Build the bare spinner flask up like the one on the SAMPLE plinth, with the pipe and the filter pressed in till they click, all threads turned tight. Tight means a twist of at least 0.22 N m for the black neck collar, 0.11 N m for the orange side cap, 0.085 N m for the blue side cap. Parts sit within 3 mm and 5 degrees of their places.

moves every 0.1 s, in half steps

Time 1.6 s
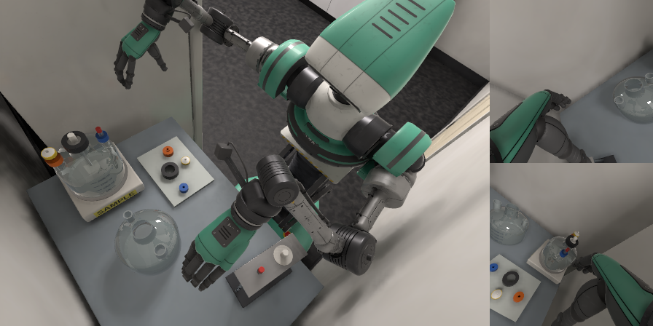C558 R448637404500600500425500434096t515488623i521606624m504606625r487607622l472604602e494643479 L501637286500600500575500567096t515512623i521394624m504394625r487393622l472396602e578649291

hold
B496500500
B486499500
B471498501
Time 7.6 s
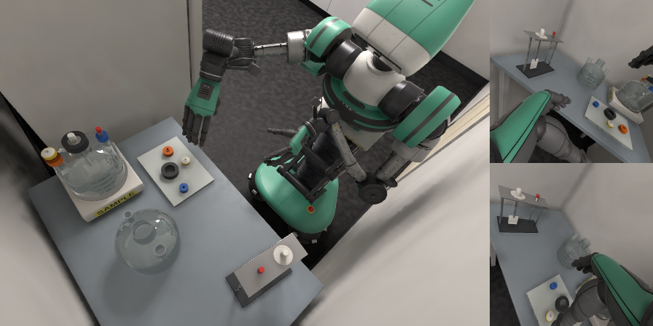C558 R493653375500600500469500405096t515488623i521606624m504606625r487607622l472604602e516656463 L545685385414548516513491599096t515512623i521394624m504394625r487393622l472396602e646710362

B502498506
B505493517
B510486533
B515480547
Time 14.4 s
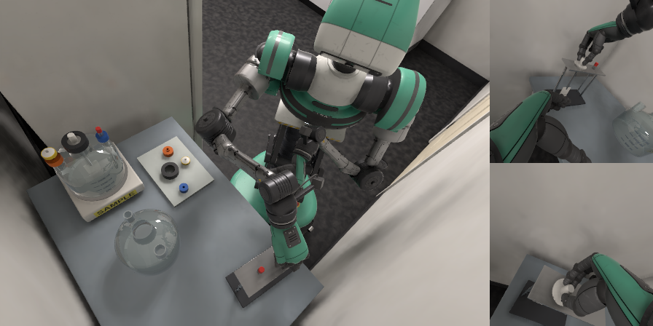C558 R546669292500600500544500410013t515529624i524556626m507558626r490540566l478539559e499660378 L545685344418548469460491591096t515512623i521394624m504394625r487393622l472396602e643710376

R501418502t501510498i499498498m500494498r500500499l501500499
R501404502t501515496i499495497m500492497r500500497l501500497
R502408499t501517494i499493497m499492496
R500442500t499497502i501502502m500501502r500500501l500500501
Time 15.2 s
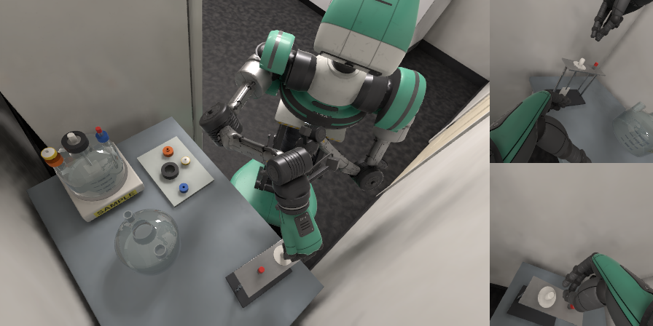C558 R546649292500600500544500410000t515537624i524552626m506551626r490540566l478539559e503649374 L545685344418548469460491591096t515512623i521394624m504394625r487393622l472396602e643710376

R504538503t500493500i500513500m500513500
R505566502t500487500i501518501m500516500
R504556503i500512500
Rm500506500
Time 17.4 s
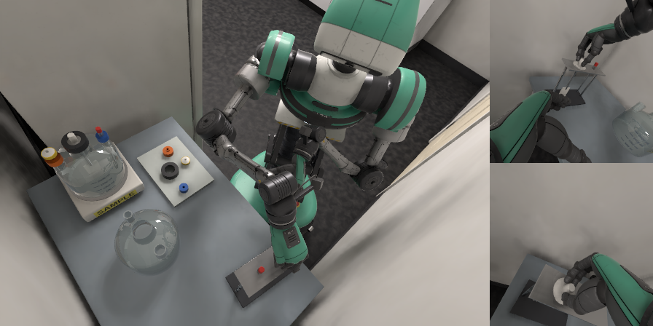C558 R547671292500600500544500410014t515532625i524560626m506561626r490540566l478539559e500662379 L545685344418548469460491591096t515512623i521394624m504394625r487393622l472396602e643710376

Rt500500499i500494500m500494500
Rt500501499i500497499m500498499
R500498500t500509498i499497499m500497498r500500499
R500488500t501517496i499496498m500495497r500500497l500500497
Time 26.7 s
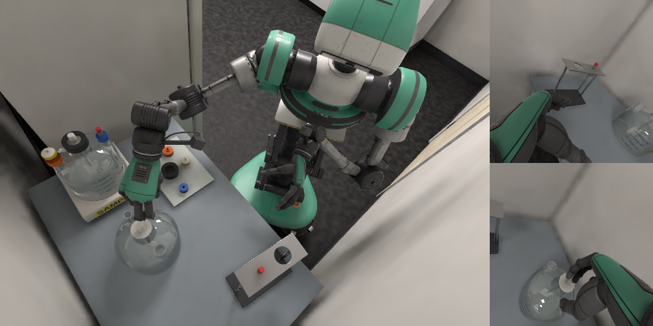C558 R464660320498600497482496402038t515520624i523573625m506573625r490541561l478540555e475666409 L545685344418548469460491591096t515512623i521394624m504394625r487393622l472396602e643709376

R537584596504488498500l500500502
R530592593504490498500r500500502
R526596589503492496500r500500502
R522600586503494496500r500500502l501500502e522552611
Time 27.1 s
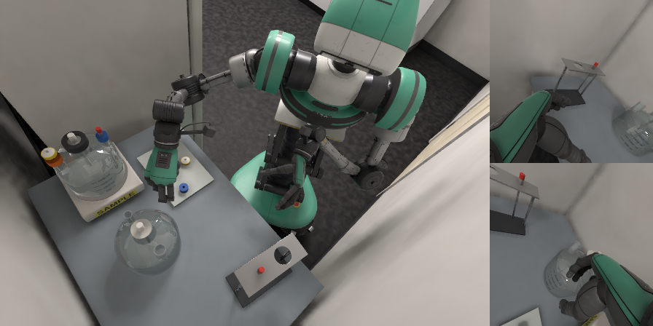C558 R471678338499600497489497401040t515519624i523574625m506575625r490541564l478540557e474676434 L545685344418548469460491591096t515512623i521394624m504394625r487393622l472396602e643709376

R518602583504494498500e540560599
R514606576504494498500r500499501e553564589
R510602568504496498500l500499501e558554580
R506570545e540532551
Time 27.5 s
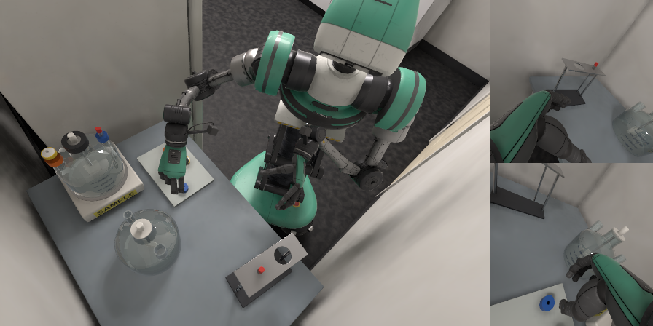C558 R474699354500600499493499400040t515519624i523574625m506575625r490540566l479540559e483689452 L545685344418548469460491591096t515512623i521394624m504394625r487393622l472396602e643710376

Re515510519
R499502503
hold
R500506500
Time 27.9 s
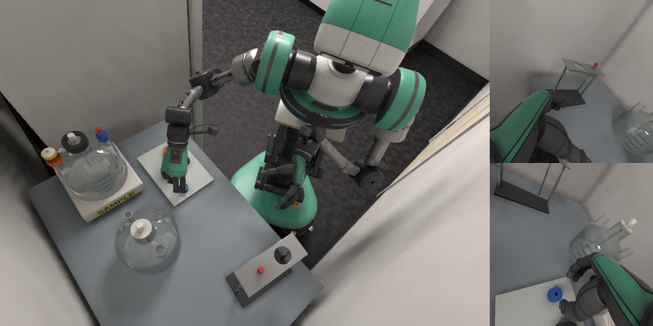C558 R474702356500600499493499400040t515519624i523574625m506575625r490540566l478539559e486690455 L545685344418548469460491591096t515512623i521394624m504394625r487393622l472396602e643710376

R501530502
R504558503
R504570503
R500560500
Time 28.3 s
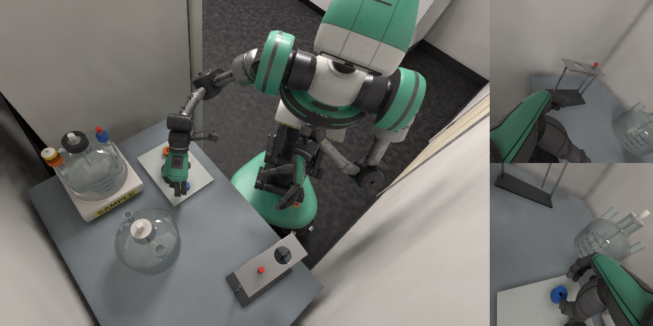C558 R474712356500600500493500400040t515519624i523574625m506575625r490540566l478539559e489693458 L545685344418548469460491591096t515512623i521394624m504394625r487393622l472396602e643710376

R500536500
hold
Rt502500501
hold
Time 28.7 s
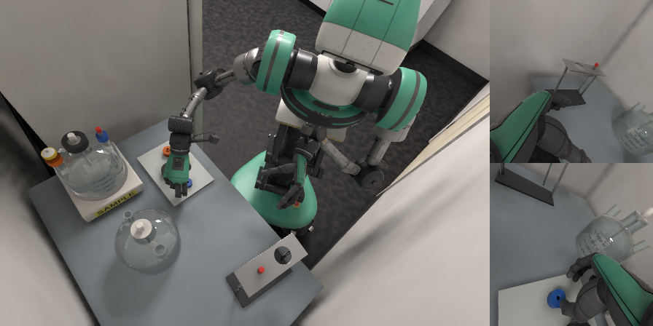C558 R474712356499600500493500400040t514520624i523574625m506575625r490540566l478539559e489693458 L545685344418548469460491591096t515512623i521394624m504394625r487393622l472396602e643710376

R498526501
R500496500
R500466500497502499500
R504448498496514500500t502499501
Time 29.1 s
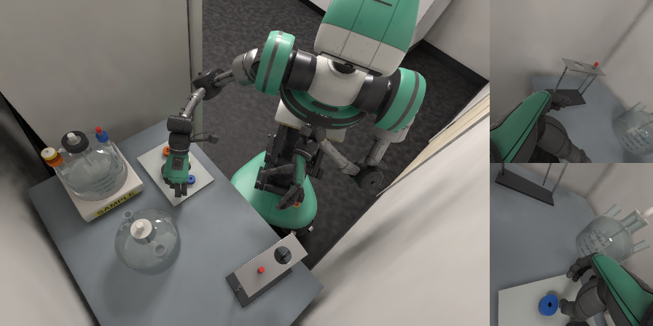C558 R474710356500600501493501400040t515520625i523574625m506575625r490540566l478539559e488692457 L545685344418548469460491591096t515512623i521394624m504394625r487393622l472396602e643710376

R512450505497528499500t500499500
R516466521498536501500
R515478535498534501500t499500500
R511488528500522500500
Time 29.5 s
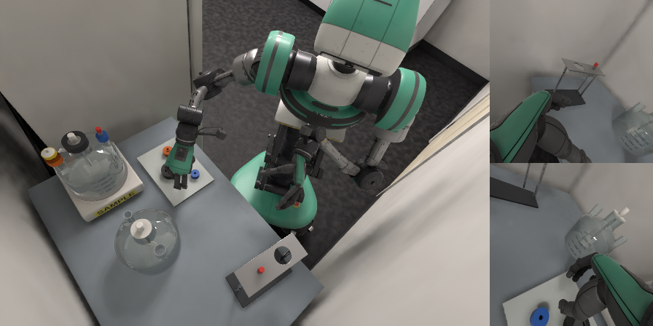C558 R477703360500600499472499404041t515519625i523574625m506575625r490540566l478539559e489693459 L545685344418548469460491591096t515512623i521394624m504394625r487393622l472396602e643710376

hold
hold
hold
R500500500
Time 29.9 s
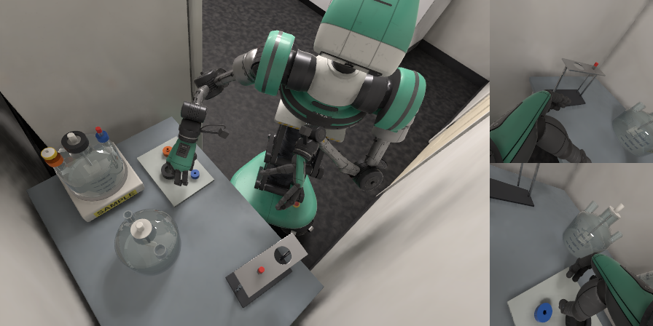C558 R477702361500600500468500405040t515519625i523574625m506575625r490540566l478539559e490693459 L545685344418548469460491591096t515512623i521394624m504394625r487393622l472396602e643710376

R504494498500498500500
R517458481500482500500
R536420469500464500500
R546408484500452500500
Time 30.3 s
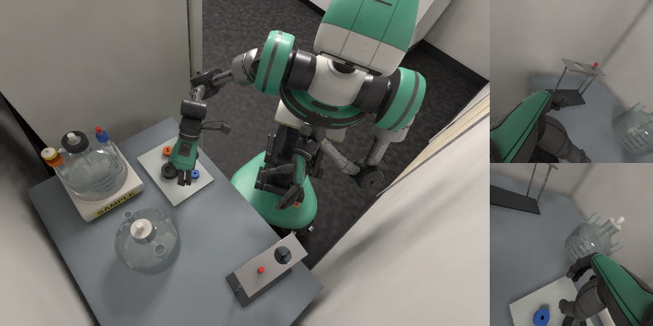C558 R481694358500600500480500402040t515519625i523574625m506575625r490540566l478539559e485690454 L545685344418548469460491591096t515512623i521394624m504394625r487393622l472396602e643710376

R547428515500446500500
R527482554500442500500
R499536573500440500500
R482582562501438497500
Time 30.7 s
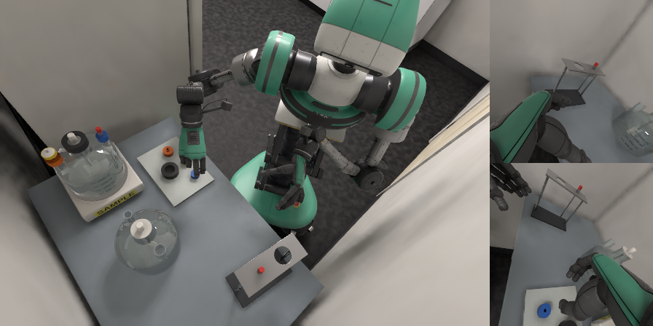C558 R486689366499600500519500402040t515519625i523574625m506575625r490540566l478539559e486690456 L545685344418548469460491591096t515512623i521394624m504394625r487393622l472396602e643710376

R476596536501442497500
R484570513502464499500
R493530504500486500500
hold
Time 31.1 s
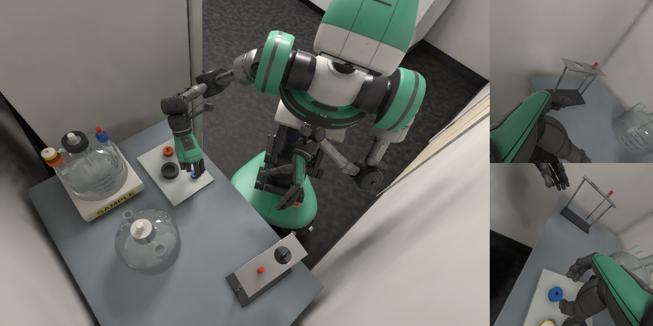C558 R483702371500600500545500410040t515519625i523574625m506575625r490540566l478539559e491693461 L545685344418548469460491591096t515512623i521394624m504394625r487393622l472396602e643710376

hold
hold
hold
R500530500
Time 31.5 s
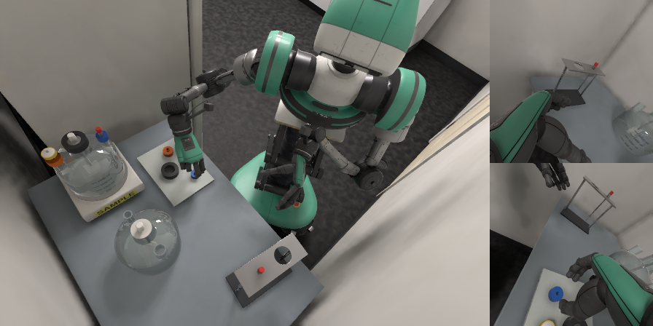C558 R483702371500600500544500410040t515519625i523574625m506575625r490540566l478539559e491693461 L545685344418548469460491591096t515512623i521394624m504394625r487393622l472396602e643710376

R500558500
R501570502
R501558502e528516510
R500536500
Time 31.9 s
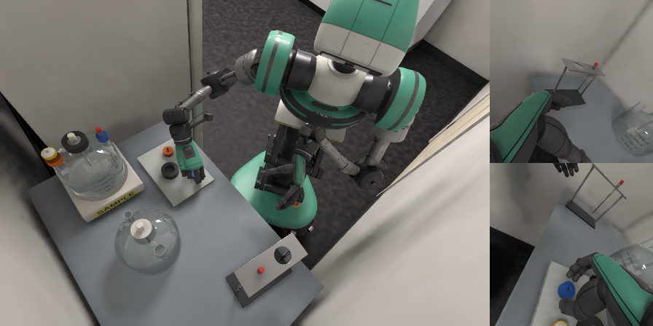C558 R483715371500600500544500410040t515519625i523574625m506575625r490540566l478539559e496696464 L545685344418548469460491591096t515512623i521394624m504394625r487393622l472396602e643710376

hold
hold
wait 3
Rt500507500i500494500m500495501
R500500500t500512500i500489500m500489500
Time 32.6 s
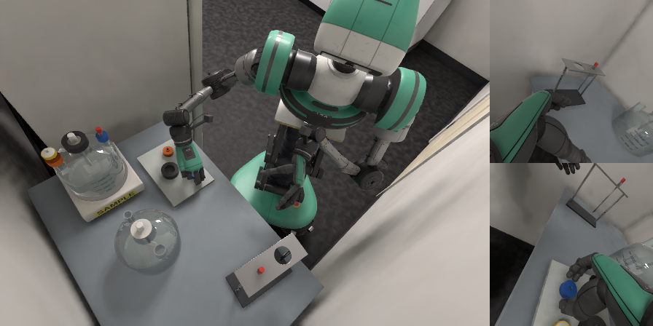C558 R483716371500600500544500410038t515520625i523573626m506574625r490540566l478539559e497697464 L545685344418548469460491591096t515512623i521394624m504394625r487393622l472396602e643710376

Rt500513500i500488500m500488500
Rt500503499i500498499m500498499
Rt501509497i500498498m500498498r500501499l501500499
Rt502516495i499496498m500495497r500500497l501501497
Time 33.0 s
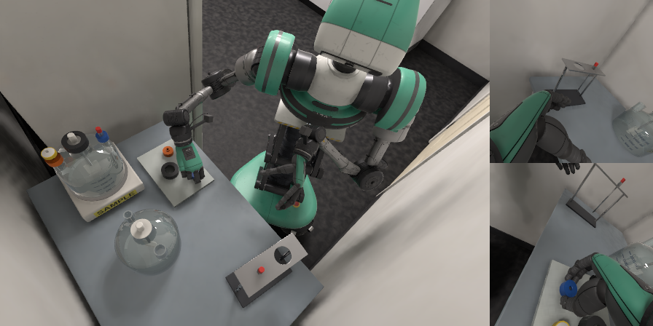C558 R483716371500600500544500410026t515526625i524567625m506568625r490540566l478539559e497697464 L545685344418548469460491591096t515512623i521394624m504394625r487393622l472396602e643710376

Rt502518494i499493498m500493497
R500496500t501516495i499492498m500492497r500500497
R500478500t501515496i499491498m499491497r500500497l501500498
R498454496500504500500l501500498
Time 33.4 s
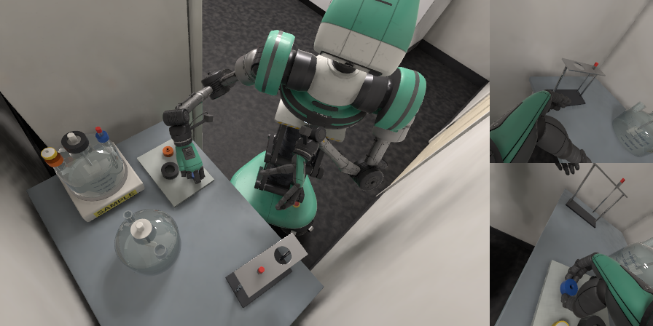C558 R483715371500600500544500410024t515529624i524567625m506568625r490540562l479540556e496697464 L545685344418548469460491591096t515512623i521394624m504394625r487393622l472396602e643710376

R485424481500524500500r500500497l500500498
R469404460500544500500r500501497l500500498
R453402435500550500500
R441414418500546500500r500501497l500501498
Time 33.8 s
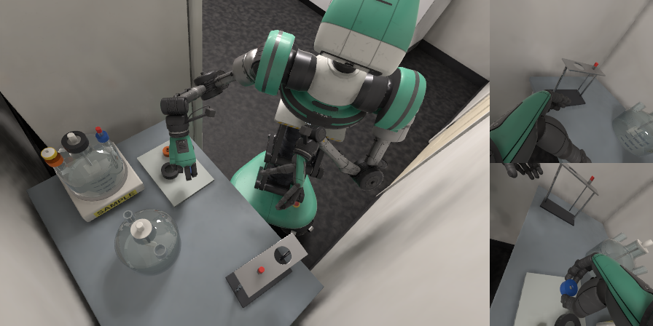C558 R477697363500600500522500402024t515528624i524566625m506567625r490541559l479540554e487692455 L545685344418548469460491591096t515512623i521394624m504394625r487393622l472396602e643709376

R434424408500540500500
R432430405500536500500
R431432403498532501500r500501499l500501499e451432411
R431432403499530503500e467442402
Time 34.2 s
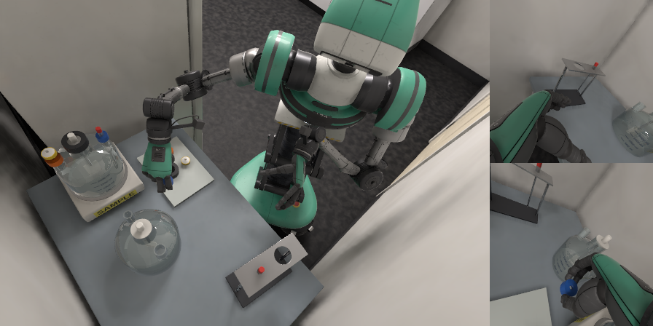C558 R464683344501600501496501400024t515528624i524566625m506567625r490541557l478541552e474678439 L545685344418548469460491591096t515512623i521394624m504394625r487393622l472396602e643709376

R431432403499528503500e483448393
R429432404498528501500r499501499e497450386
R429436404498530501500
R434444413499532503500
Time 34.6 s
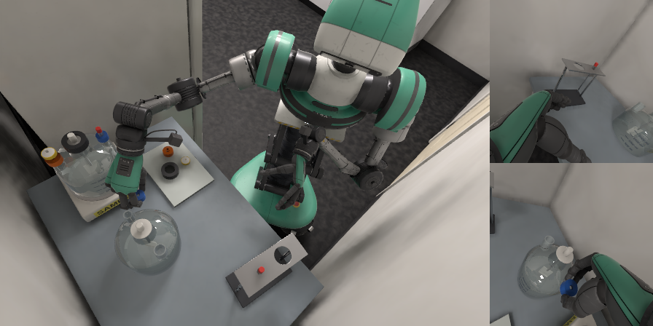C558 R449669326501600501475501403024t515528624i524566625m506567625r490542556l478542551e473667416 L545685344418548469460491591096t515512623i521394624m504394625r487393622l472396602e643710376

R459464442497522504500
R485486476
hold
hold
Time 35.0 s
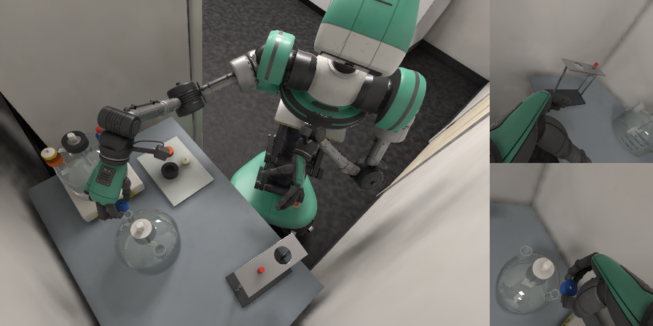C558 R444665318500600500466500406024t515528624i524566625m506567625r489542556l478542551e474662407 L545685344418548469460491591096t515512623i521394624m504394625r487393622l472396602e643710376

R502526499
R502550499
R503566501
R501562502
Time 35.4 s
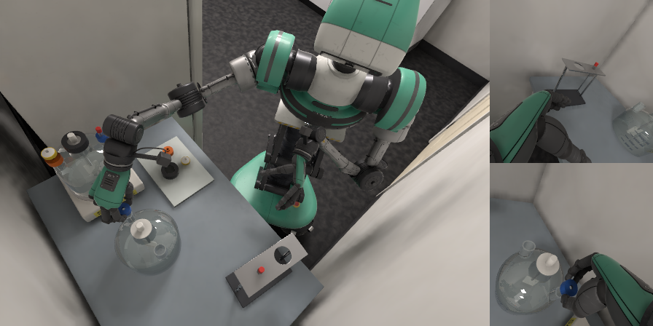C558 R444673318500600500466500406024t515528624i524566625m506567625r489542556l478542551e475666410 L545685344418548469460491591096t515512623i521394624m504394625r487393622l472396602e643710376

R501554502
R501542502500508500500
R502522499502546499500
R502508499502586499500t500516495m501493498r500501500
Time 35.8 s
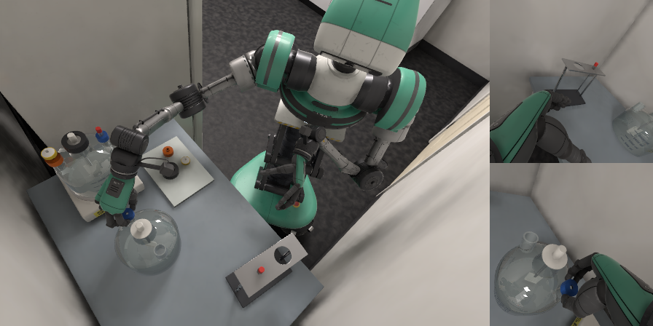C558 R444681319500600500455500410023t515528624i524566625m506567625r489542556l478542551e475670413 L545685344418548469460491591096t515512623i521394624m504394625r487393622l472396602e643709376

R503508496502612499500
R503508496500610500500
R502506499501574502500
Rt504515496
